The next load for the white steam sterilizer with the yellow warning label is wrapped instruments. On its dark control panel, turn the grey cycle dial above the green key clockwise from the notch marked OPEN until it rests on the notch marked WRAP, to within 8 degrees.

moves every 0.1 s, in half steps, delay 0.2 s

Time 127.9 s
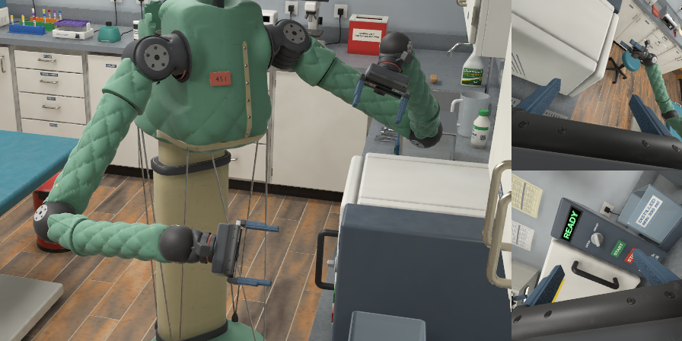C522 R514690599598500478486577438110e369717695 L583639701470564430406467510110e647689819

done
